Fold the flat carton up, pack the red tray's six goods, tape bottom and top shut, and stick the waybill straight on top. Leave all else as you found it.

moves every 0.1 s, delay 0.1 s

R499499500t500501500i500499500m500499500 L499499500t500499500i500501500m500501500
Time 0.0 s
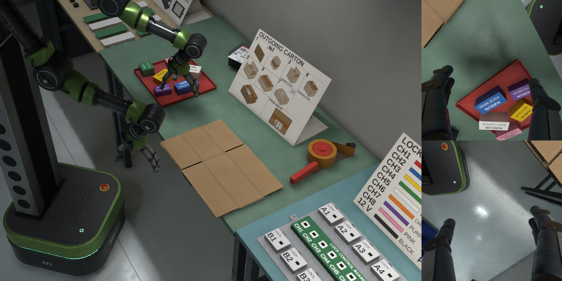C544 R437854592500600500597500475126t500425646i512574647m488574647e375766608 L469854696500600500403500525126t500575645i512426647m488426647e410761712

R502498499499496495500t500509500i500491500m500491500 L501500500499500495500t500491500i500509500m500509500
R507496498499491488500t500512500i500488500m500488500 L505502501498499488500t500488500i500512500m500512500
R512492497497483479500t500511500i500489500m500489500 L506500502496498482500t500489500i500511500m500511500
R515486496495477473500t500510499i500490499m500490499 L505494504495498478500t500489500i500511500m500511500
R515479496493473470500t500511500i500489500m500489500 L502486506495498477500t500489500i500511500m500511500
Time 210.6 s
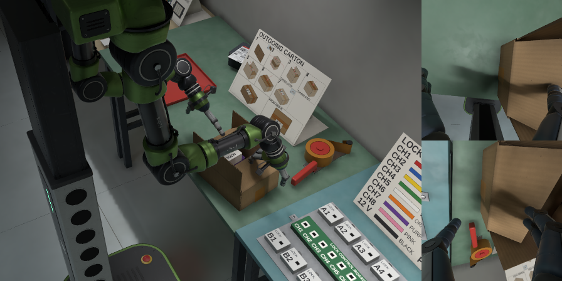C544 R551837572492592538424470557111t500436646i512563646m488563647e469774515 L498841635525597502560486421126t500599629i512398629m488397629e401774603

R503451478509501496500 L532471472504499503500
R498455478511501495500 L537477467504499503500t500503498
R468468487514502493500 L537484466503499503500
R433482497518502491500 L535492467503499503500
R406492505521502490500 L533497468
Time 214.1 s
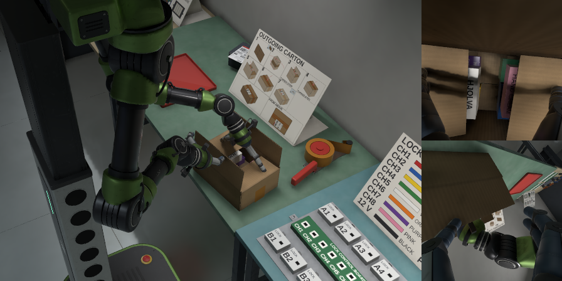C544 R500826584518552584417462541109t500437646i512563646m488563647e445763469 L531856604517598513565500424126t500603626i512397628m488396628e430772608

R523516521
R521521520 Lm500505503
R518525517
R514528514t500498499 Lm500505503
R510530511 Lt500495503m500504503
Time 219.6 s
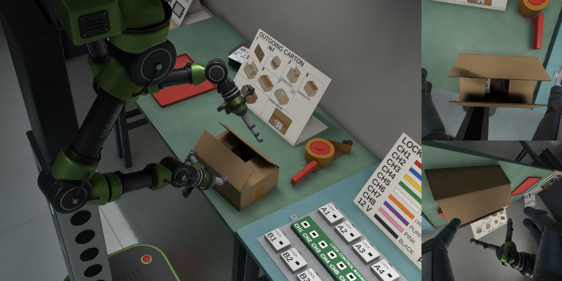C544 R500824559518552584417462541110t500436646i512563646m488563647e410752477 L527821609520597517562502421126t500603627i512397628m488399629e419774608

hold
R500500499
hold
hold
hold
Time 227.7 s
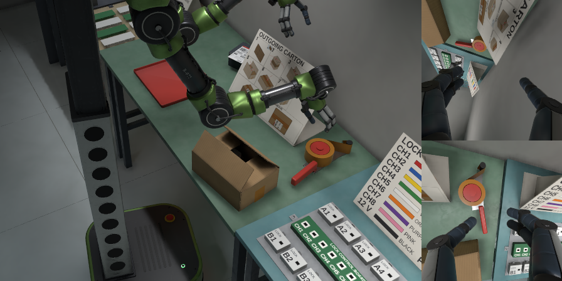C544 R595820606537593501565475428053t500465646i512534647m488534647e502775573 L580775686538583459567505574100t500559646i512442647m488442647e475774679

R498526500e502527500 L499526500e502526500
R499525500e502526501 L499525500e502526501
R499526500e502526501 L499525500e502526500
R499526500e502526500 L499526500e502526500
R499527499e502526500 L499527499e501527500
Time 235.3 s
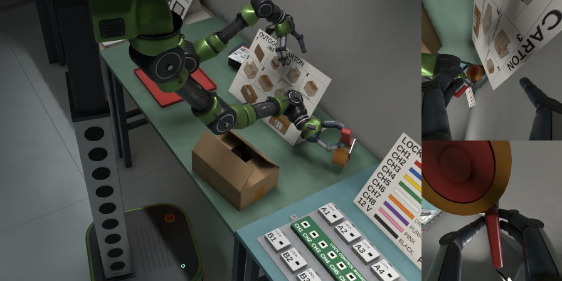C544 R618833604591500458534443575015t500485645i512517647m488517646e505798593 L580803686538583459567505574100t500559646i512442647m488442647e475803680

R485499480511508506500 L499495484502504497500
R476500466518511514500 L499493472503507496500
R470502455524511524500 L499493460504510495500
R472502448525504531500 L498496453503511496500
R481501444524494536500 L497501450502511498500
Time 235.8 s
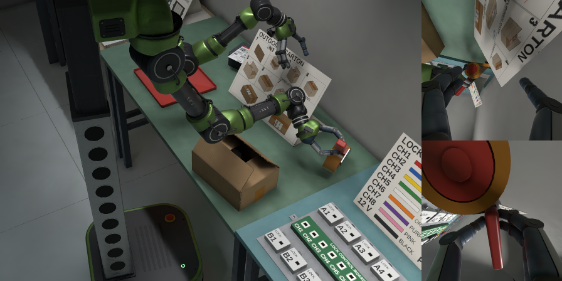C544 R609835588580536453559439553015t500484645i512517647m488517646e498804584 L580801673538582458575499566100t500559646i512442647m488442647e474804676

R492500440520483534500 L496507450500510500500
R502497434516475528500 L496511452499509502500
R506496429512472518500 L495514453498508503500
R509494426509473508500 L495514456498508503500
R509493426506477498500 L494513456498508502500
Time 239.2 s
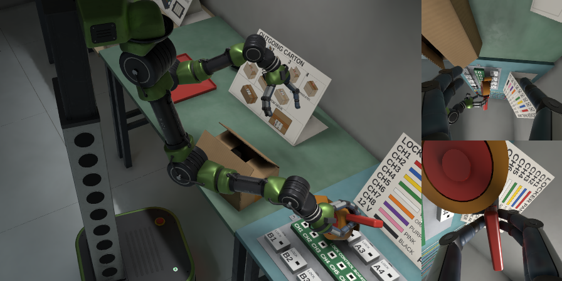C544 R605829514588536531507426567016t500484645i512516647m488517646e479809544 L559814622521583448589506545100t500559646i512442647m488442647e453805654

B442479537
B440478539
B439478540
B440479539
B444480536
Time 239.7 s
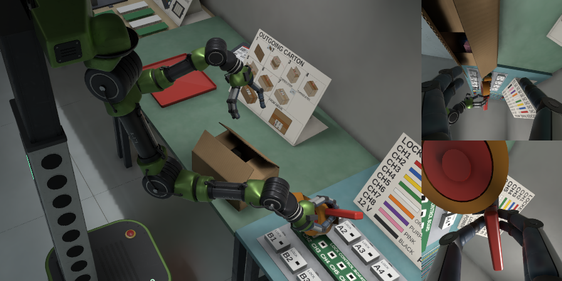C544 R590830520582536544497426567016t500484645i512516647m488517646e461808531 L528815620528583451582506557100t500559646i512442647m488442647e420805637

B451482532
B459486527
B468489520
B479493513
B490497507
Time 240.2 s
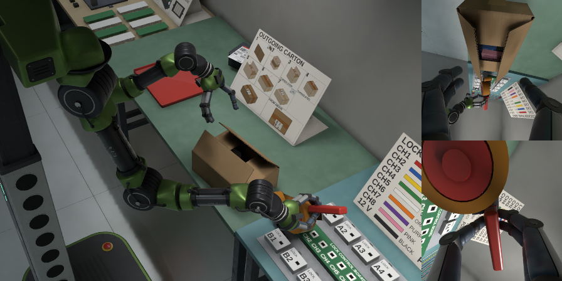C544 R580829522578536551491426566016t500484645i512516647m488517646e451808522 L509814616533583454576505564100t500559646i512442647m488442647e401805623

hold
hold
hold
hold
hold
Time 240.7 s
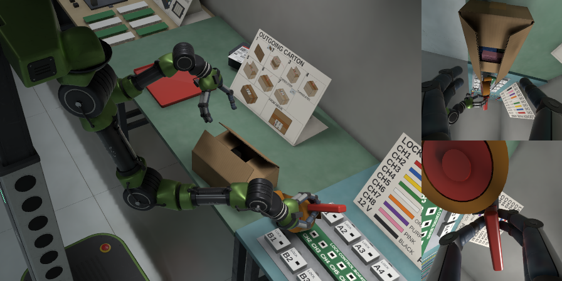C544 R581830523578536551491426566016t500484645i512516647m488517646e451808522 L510815617532583454576506565100t500559646i512442647m488442647e400805623

hold
hold
hold
hold
hold
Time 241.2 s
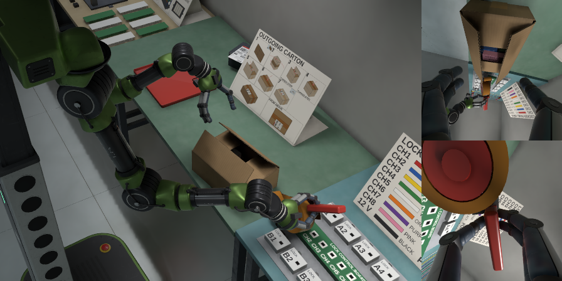C544 R580830523578536551491426566016t500484645i512516647m488517646e450808522 L509815616532583454576506564100t500559646i512442647m488442647e400805623

hold
R497499504504497496500 L497505500
R496501508509493491500 L496511500
R495503513513490485500 L495519501
R494504515516490481500 L494523501
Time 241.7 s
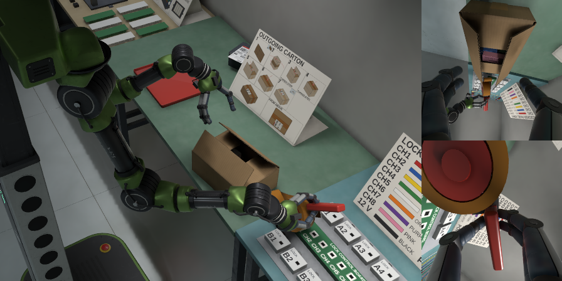C544 R580830525577526558480422560016t500484645i512516647m488517646e449809521 L509818616532583454576506564100t500559646i512442647m488442647e398805623

R493503514517493480500 L493524501
R493502511516496482500 L494522501
R495501506511498488500 L495515501
R497499503
hold
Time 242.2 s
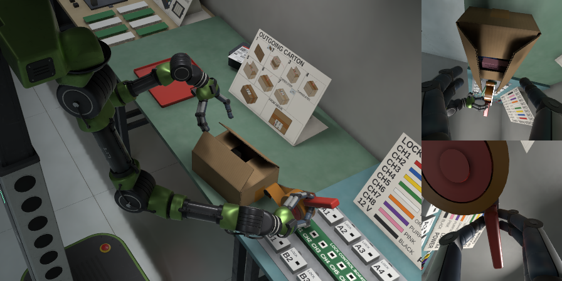C544 R578831530575498566459420544015t500484645i512516646m488517646e445810521 L507826617532583454576506564100t500559646i512442647m488442647e394807623

R498498501501500499500
hold
hold
hold
L499512500t500492500i500507500m500508500
L499524500t500488500i500511500m500511500
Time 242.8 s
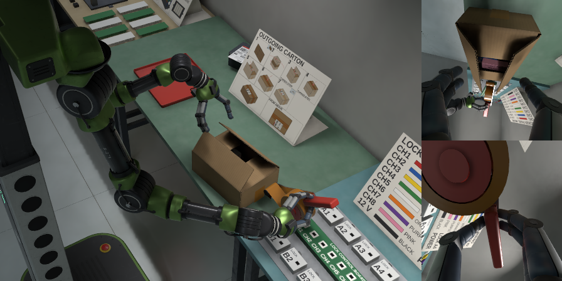C544 R578831530575496566458420543015t500484645i512516646m488517646e445810521 L507826617533583454576506565099t500559646i512442647m488442647e394807623

L498531500t500488500i500511500m500511500
L498529500t500488500i500511500m500511500
L498524500499500500500t500488500i500511500m500512500
L498518501t500493500i500499500m500512500
L498514501499500501500t500504500m500512500
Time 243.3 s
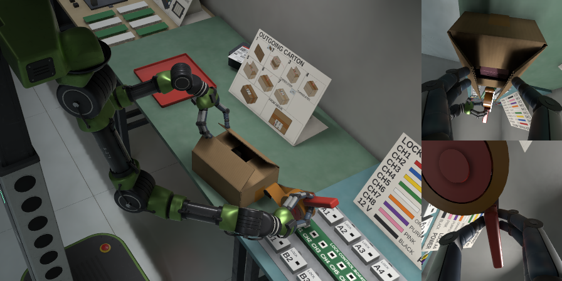C544 R578831530575496566458420543015t500484645i512516646m488517646e445810521 L507837616532582453576506564062t500539646i512457647m488462647e391808623

L498512501499500501500t500495499i500505499m500503499
L499510500499500501500i500510499m500500499
L499509500499500501500i500509500
R496500503 L498510500499500501500t500494500m500499500
R494503505 L498510500499500502500
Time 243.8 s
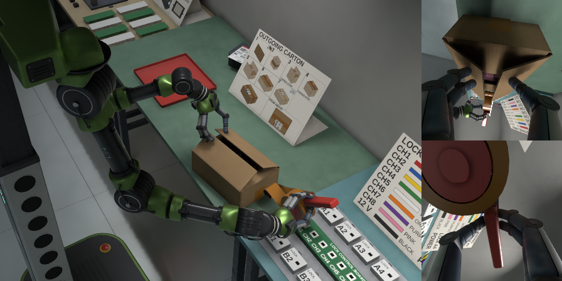C544 R578831530575496566458420543015t500484645i512516646m488517646e445810521 L507841617531582453576508564058t500537645i512458646m488465646e391808623

R492505507 L498512500m500501500
R492506508 L498513500499500502500t500494500i500506500m500504500
R492506508 L498515500t500494500i500506500m500505500
R492505508 L498515500499500501500t500493499i500507500m500506500
R492505508 L498515500499500501500t500492498i500508499m500506499
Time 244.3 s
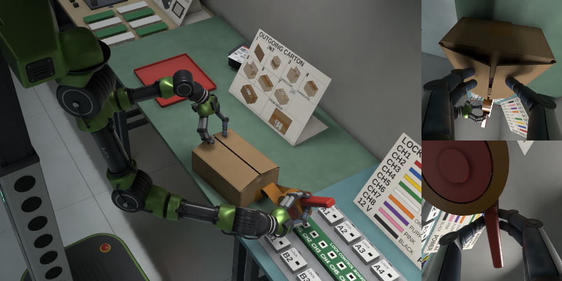C544 R576834533575496566458420543015t500484645i512516646m488517646e442811522 L507845617530582451576510564048t500531645i512464646m488469646e392808623

R492505508 L498514499t500491498i500509499m500506499
R494504506 Lt500491499i500510499m500506499
L498507500t500493499i500511499m500506499
L498505500t500493499i500512499m500506499
Lt500494499i500513499m500506499
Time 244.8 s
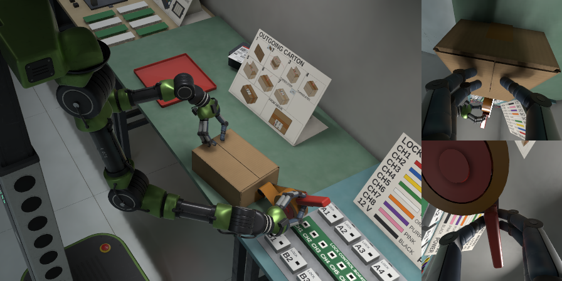C544 R573836535575496566458420543015t500484645i512516646m488517646e440811523 L507848617529582450576512564032t500521643i512467646m488477645e392808623

Lt500495499i500514498
Lt500499500i500513499m500501500
Lt500503501i500510499m500498501
Lt500506502i500507500m500496501
R500498501 Lt500507502i500505500m500495501
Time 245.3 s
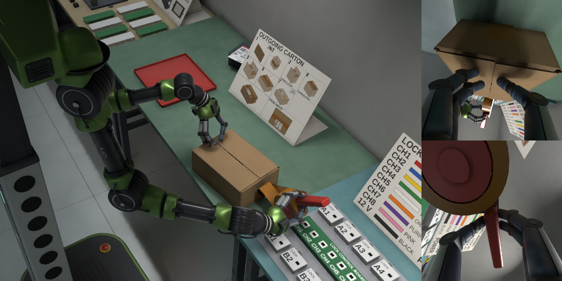C544 R573836535575496566458420543015t500484645i512516646m488517646e440811523 L507848616529582450576512564025t500517642i512471646m488480645e392808623

Lt500508503m500495501
Lt500508502i500504500m500496501
Lt500507502i500503500m500497501
hold
Rt500529486i500473486m500474487 Lt500506501
Li500503500m500499500
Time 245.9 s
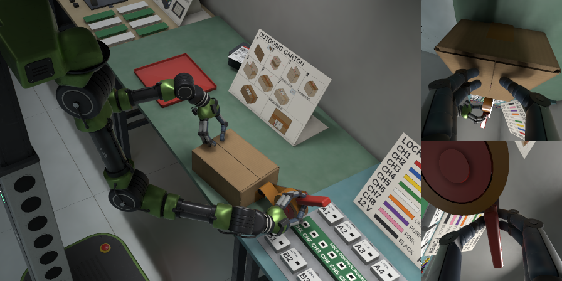C544 R574836535575496566458420543015t500484645i512516646m488517646e441811523 L507848616529582450576512564033t500522644i512470646m488474646e392808623

R498499504501500501500
R497500510502499501500 Lm500499500
R496501513504499503500 Lt500505502
R496501511508499507500 Li500502501m500499500
R496500507509499508500
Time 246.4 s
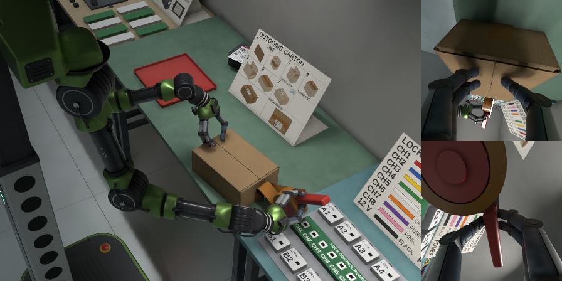C544 R573837538575496566459418541016t500483646i512515646m488516645e440811524 L507848616529582450576512564035t500524644i512470646m488473646e392808623

R497498504508499507500t500530485i500476488m500475488
R496501504
R496506504502500502500
R495511505500500500500
R494514506499499499500t500532484i500478490
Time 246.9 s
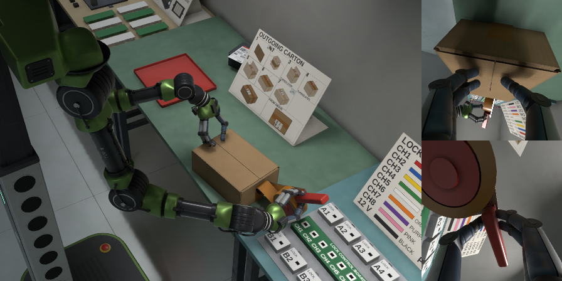C544 R573838539575496566464414536016t500482646i512513645m488516645e440811524 L507848617529582450576512564036t500524644i512470646m488473646e392808623

R494512506499499499500
R495507506499499500500
R494500506499499500500
R493488506497499499500
R491472509495499495500
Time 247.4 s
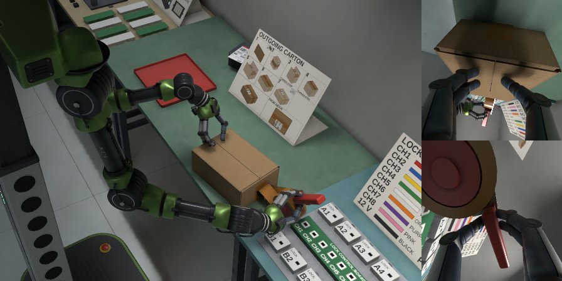C544 R571840540575496566461416539016t500482646i512513646m488517646e439812524 L507848617529582450576512564036t500525644i512470646m488473646e392808623

R488454514490500491500
R481441521485500486500
R474434529481499482500
R469437534478499479500
R466446538477499478500
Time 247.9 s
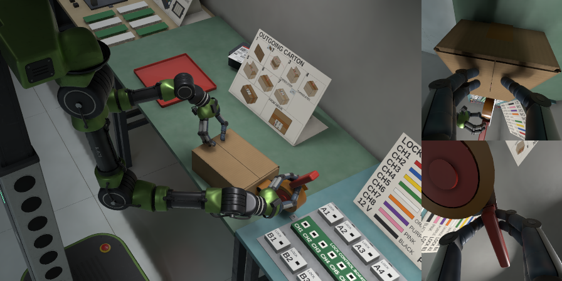C544 R566821547574497567448434555016t500482646i512513646m488517646e427813527 L507848617529582450576512564036t500525644i512470646m488473646e392808623

R464459540477500478500
R463469540478500478500
R464477540479499479500
R465483538480499481500
R467488536481499482500
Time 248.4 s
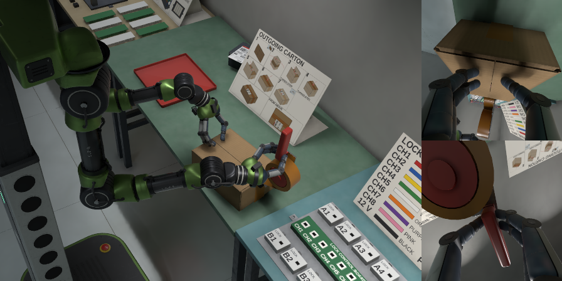C544 R552806562574498567434475571016t500482646i512513646m488517646e413813526 L507848617529582450576512564036t500525645i512470646m488473646e392808623

R470494534482499483500
R472497531482498484500
R473499530484498485500
R474500529485498486500
R474500529488499489500
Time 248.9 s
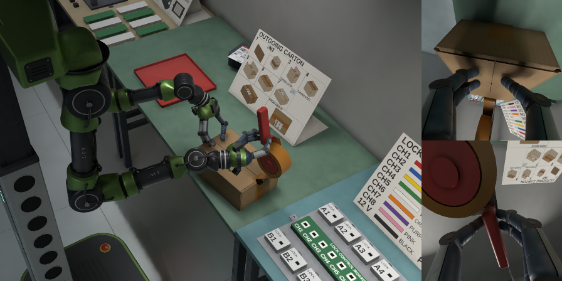C544 R541804575573500568432511573016t500482646i512513646m488517646e406812522 L507848617529582450576512564036t500525645i512470646m488473646e392808623

R475499528491499491500
R475499527
R476500526
R477501525
R477501525
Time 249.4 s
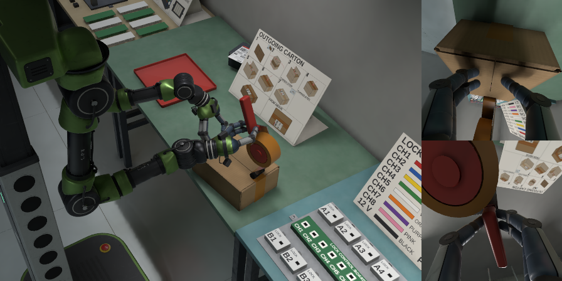C544 R531804586573500569434525570016t500482646i512514646m488517646e404811517 L507848617529582450576512564036t500525645i512470646m488473646e392808623

R477501524 L498499505501499500500
R477501525 L496491512
R477500525 L495479523501498500500
R477500525 L495465531500499500500t500502500m500499500
R478500522 L499455536500500501500
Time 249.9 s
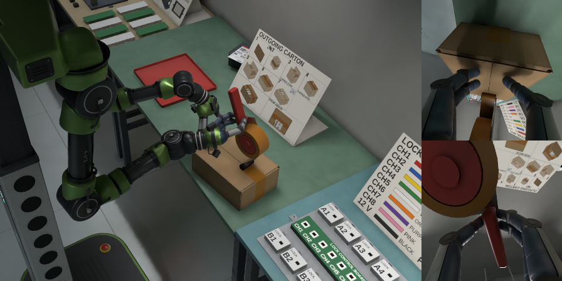C544 R522804598573500569434525570016t500482646i512514646m488517646e406811513 L506843623530582451575512566039t500528645i512472647m488473646e392808624

R480501520 L506450537500501503500
R483501518 L517447535500503507500
R484501517500500500500 L528444534500504509500
R483501519t500532483i500479490 L534442533500505511500
R480501522499500499500 L537440533501505512500
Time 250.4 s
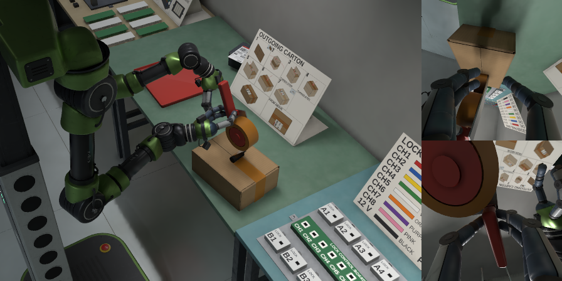C544 R515804605573500568434526571016t500482646i512514646m488517646e409811512 L512824636522584450576517563040t500529645i512472647m488472646e410798632

R477501525499499499500 L537440533501505512500
R475501526499499499500 L537440532501505512500
R474501527499499499500 L532447527502504511500
R474501527499500499500 L526456521503503510500
R475501527498500499500 L517471511506502509500
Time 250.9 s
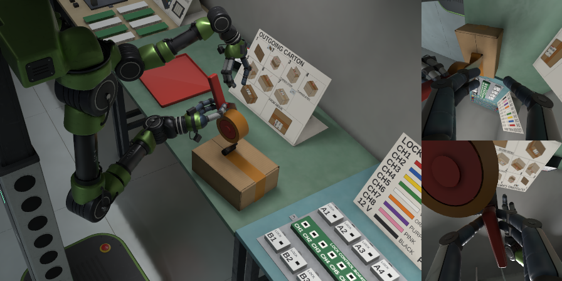C544 R506804615573500569434529570016t500482646i512514646m488517646e414812513 L527801648504587451576529558040t500529645i512472647m488472646e435773642

R475500526 L510484503508501507500
R475501526499499499500 L505494497509501506500
R475501526499499499500 L503498494509501506500
R481501520 L501499495507501505500
hold
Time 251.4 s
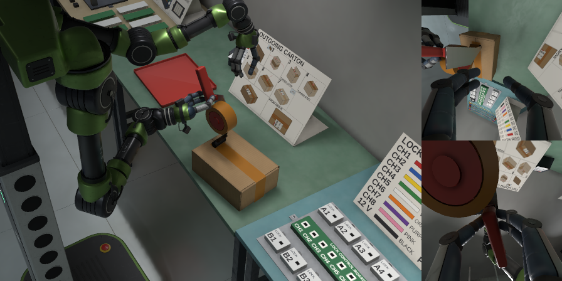C544 R497805626573500569435532569016t500483646i512514646m488517646e418813518 L531796649494592460574531560040t500529645i512472647m488472646e441763640

R495500505500500500500 L499499499
hold
hold
hold
R488502511495500496500 L500499497503501502500
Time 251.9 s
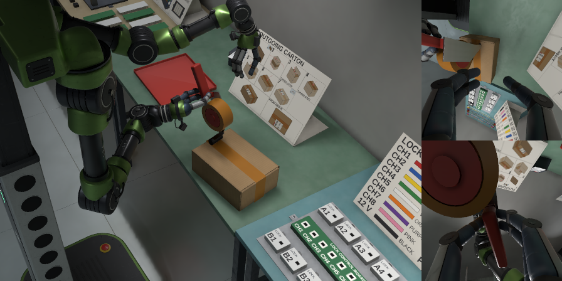C544 R495805628573500569435533569016t500483646i512514646m488517646e419813519 L531796649492592463574531561040t500529645i512472647m488472646e442762639

R477505522489501490500 L501499495506501504500
R468508532485501486500 L502499493508502505500
R466510534483500484500 L500503490509501505500
R466514534481500483500 L491524467511499503500
R467520532479499482500 L481547441513497501500
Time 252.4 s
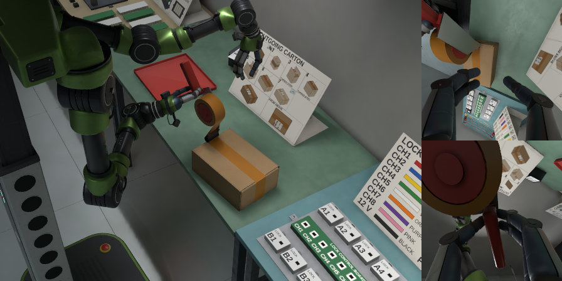C544 R484809639574502568444557560016t500484645i512516647m488517646e421813527 L532798645487595472573528563040t500529645i512472647m488472646e444761634

R469523529478499480500i500474488 L473567420515496499500
R471527526478499480500 L470573412515495498500
R474528523480500481500 L469575411515494497500
R478531520481500483500 L470574416514495497500
R481533518482500484500 L480567439511496498500
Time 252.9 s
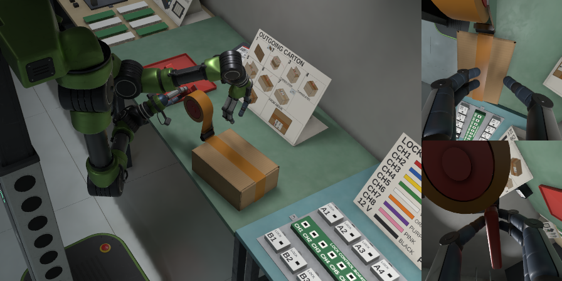C544 R473822651574502567464586537016t500484645i512516647m488517646e422813536 L519830609491599494568511573040t500529645i512472647m488472646e429784612

R484534516483499485500 L490557464
R487533512485499487500 L499549483
R490530509486499488500 L502544492
R495520503487500489500 L502530496
R499510499487500489500 L500516498
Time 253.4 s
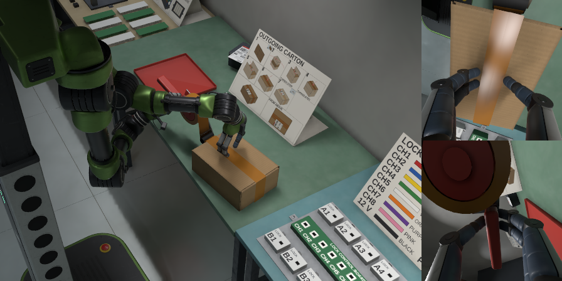C544 R469833655575503567478596520016t500484645i512516647m488517646e421812543 L519848602491600497567508574040t500529645i512472647m488472646e427784607

R502503495487500489500
R503501494488500490500
R505506494492500493500 L498503498499501500500t500501501
R506510494497500497500i500471487 Lt500501501
R506513494501500501500 L498503499t500502501
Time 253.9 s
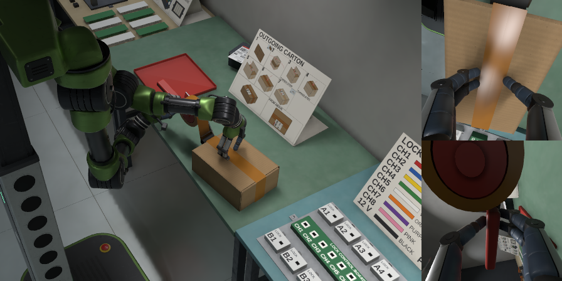C544 R470836654575504566488599508016t500485645i512519647m488516646e422812541 L519848602493600497567507574039t500528645i512472647m488472646e427784607

R505512494503500503500
R504509495503500503500
R500504499503500502500t500529485i500469486m500476488
R492497508505501504500 Lt500503502
R484488518508501507500
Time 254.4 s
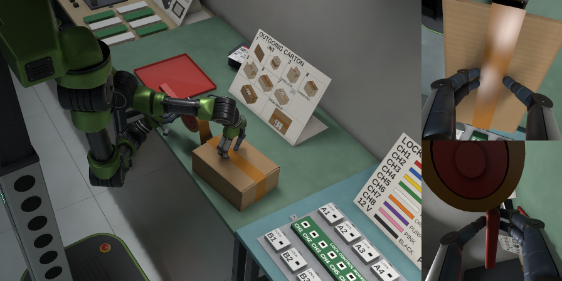C544 R470839654575504567482597515016t500485645i512518647m488516646e422812544 L519848602493600497567507574039t500528645i512472647m488472646e427785607

R477476526509500508500 Lt500504502
R474467530508500507500 Lt500504501
R473460531507500506500
R474460529506500505500
R481470520 Lt500504501
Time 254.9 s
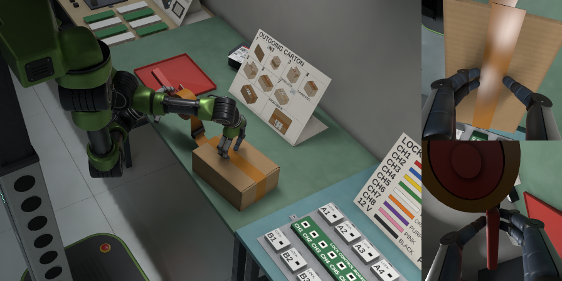C544 R460826666574503567472592527016t500485645i512518647m488516646e419810552 L519848602493600497567507574039t500528646i512472647m488472646e427785606

Lt500505501
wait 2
R500498500
Lt500505501
hold
R500499500499500499500
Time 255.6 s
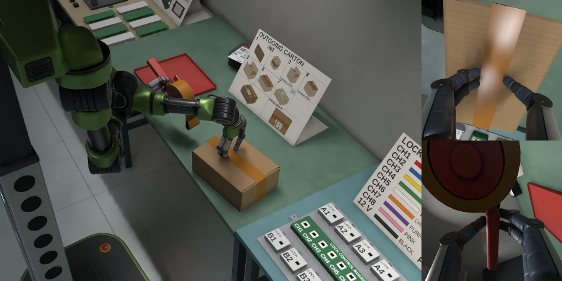C544 R458823668574503567471592528016t500485645i512518647m488516646e419809554 L519848602493600497567507574039t500528645i512472647m488472646e427785607

R500500499
Lt500506501
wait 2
L498495500t500499501i500505500m500504500
L498485500t500496500
L499473501t500495500i500506500m500505500
R500498500501499500500 L499464501500499501500t500494499i500506499m500505500
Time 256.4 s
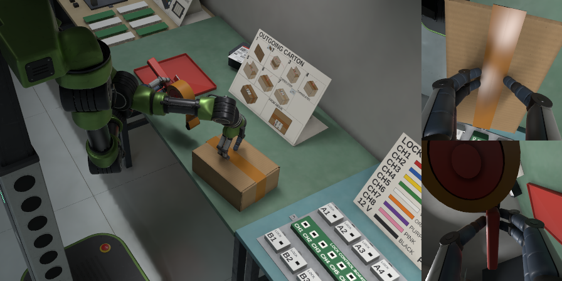C544 R459823668574504567471592527016t500485645i512518647m488516646e419809554 L519845602492600497567508574033t500526646i512477647m488475646e427785607

R509497504507497506500 L496466505501497501500t500494500i500506500m500504500
R521496509515494514500 L494470511502493501500t500495500i500505500m500504500
R534494513524491523500 L491473517503490502500t500495500i500505500m500504500
R542493515531489528500 L490473521503487503500t500495500i500505500m500504500
R548492512535490531500t500528485i500470485 L489472523503486503500t500495500i500505500m500504500
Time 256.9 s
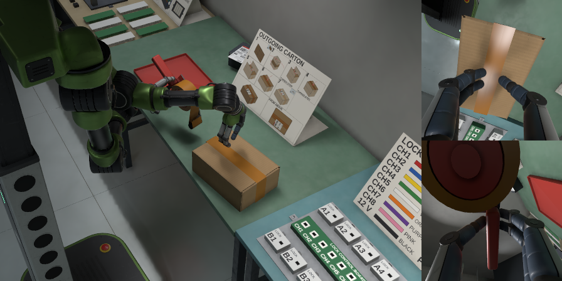C544 R466823671569503573454579541016t500485645i512518647m488516646e421809556 L518833606491600498561507579019t500519645i512484647m488481646e427785608

R550494509537491532500 L489472524503485502500t500495500i500505500m500504500
R550497504537493533500 L489472524503485501500t500495500i500505500m500504500
R550502500536494534500 L489473525503486501500t500495500i500505500m500504500
R549507496535496536500 L489474526502487500500t500495500i500505500m500504500
R548513494535498537500 L490476527502487500500t500495500i500505500m500504500
